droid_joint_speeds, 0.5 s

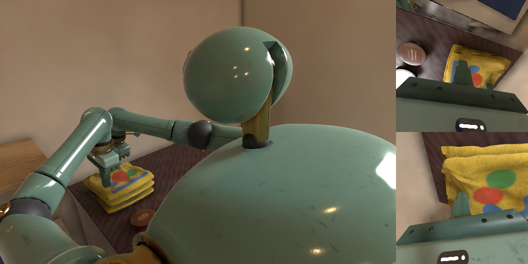R joints 95 -6 -60 35 83 -98 -37, 711 -11 94, 37 10 -92, -90 -22 -38, 0. L joints 90 12 -62 78 118 -139 25, 585 63 110, 17 1 -99, 98 7 17, 0. Torso joints 273. Base. Camera -72 265 487, 69 -64 -35, -70 -72 -6

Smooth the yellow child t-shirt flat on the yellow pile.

[-0.07, 0.02, -0.02, 0.04, -0.05, 0.06, -0.01, 1.00, -0.02, 0.00, 0.00, 0.01, -0.02, 0.01, -0.01, 1.00, 0.000, 0.000, 0.000, 0.000]
